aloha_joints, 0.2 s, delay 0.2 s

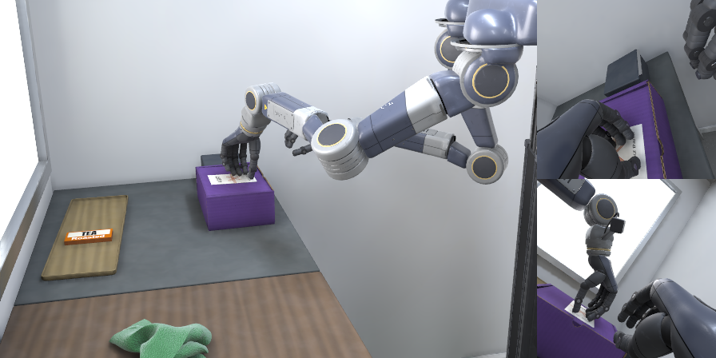R joints 24 -13 -6 111 83 -41 -80, 492 -164 137, 76 32 -57, 53 22 82, 12, tips 15 33 124, 21 60 125, 4 60 125, -12 61 121, -28 63 109. L joints 5 65 -64 61 56 -61 -2, 599 -71 98, 0 0 -100, -66 75 0, 24, tips 15 -28 124, 21 -66 125, 4 -66 125, -13 -67 122, -27 -69 109. Torso joints 618. Base. Camera 271 1506 610, 16 -94 -31, -99 -16 -3
[0.089, 1.130, -1.113, 1.062, 0.975, -1.066, -0.035, 0.25, 0.015, -0.028, 0.124, 0.021, -0.066, 0.125, 0.004, -0.066, 0.125, -0.013, -0.067, 0.122, -0.027, -0.069, 0.109, 0.414, -0.224, -0.104, 1.935, 1.447, -0.719, -1.400, 0.12, 0.015, 0.033, 0.124, 0.021, 0.060, 0.125, 0.004, 0.060, 0.125, -0.012, 0.061, 0.121, -0.028, 0.063, 0.109, 0.618, 0.000, 0.000, 0.000]

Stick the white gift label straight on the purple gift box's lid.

[0.324, 1.053, -1.151, 1.487, 0.781, -1.100, 0.237, 0.25, 0.015, -0.027, 0.124, 0.021, -0.066, 0.126, 0.004, -0.066, 0.125, -0.013, -0.067, 0.122, -0.027, -0.069, 0.109, 0.414, -0.227, -0.103, 1.938, 1.449, -0.720, -1.402, 0.12, 0.015, 0.034, 0.124, 0.021, 0.060, 0.125, 0.004, 0.060, 0.125, -0.012, 0.061, 0.121, -0.028, 0.062, 0.109, 0.618, 0.000, 0.000, 0.000]
